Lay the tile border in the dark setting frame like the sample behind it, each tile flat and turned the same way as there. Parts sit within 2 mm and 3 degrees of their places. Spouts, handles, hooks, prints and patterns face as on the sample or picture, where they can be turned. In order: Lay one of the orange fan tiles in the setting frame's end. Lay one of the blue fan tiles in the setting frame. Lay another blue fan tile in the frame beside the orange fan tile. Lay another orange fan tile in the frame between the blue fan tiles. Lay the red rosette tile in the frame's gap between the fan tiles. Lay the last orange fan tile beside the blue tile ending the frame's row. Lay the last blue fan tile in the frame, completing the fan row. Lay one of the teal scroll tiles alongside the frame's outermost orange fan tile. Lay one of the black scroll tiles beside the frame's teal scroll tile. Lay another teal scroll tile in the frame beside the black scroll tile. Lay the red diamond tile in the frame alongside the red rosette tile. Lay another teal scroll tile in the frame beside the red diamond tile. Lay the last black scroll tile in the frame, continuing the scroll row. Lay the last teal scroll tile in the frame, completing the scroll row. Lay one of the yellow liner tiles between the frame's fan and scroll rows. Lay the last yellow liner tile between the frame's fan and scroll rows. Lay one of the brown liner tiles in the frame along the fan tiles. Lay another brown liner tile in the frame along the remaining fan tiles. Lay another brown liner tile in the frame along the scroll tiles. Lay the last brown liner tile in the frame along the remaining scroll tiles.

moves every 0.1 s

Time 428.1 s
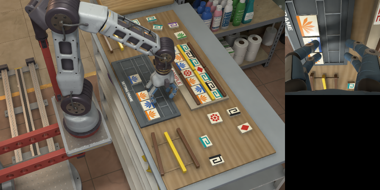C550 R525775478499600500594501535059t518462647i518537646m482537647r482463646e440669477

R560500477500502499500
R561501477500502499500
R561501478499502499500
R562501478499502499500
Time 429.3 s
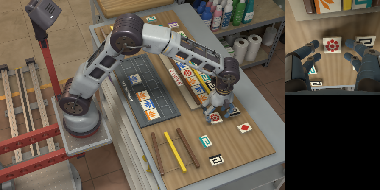C550 R578780458499600500596501528059t518462647i518538646m482537647r482462646e491685470

hold
hold
R500504500
R500509500
R500512500
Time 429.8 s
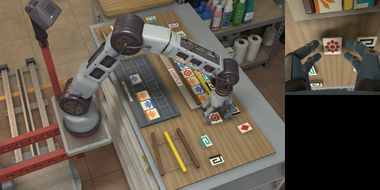C550 R578782458499600500596501528059t518462647i518538646m482537647r482462646e492685470

R500510501t500502500i500498500m500498500r500502500
R500508501t500505500i500495500m500495500r500505500
R500505500
Rt500505500i500495500m500495500r500505500
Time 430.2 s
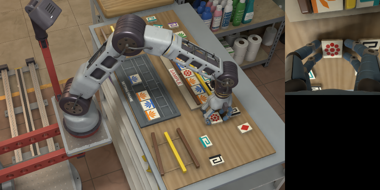C550 R578785458499600500596501529052t518466647i518534647m482534647r482466646e493686470

Rt500505500i500495500m500495500r500505500
Rt500505500i500495500m500495500r500505500
Rt500501500i500499500m500499500r500501500
Rt500504499i500494499m500494499r500505499
Rt500507498i500489497m500489497r500510497
Rt500510498i500485497m500485497r500514497
R500496500i500486497m500486497
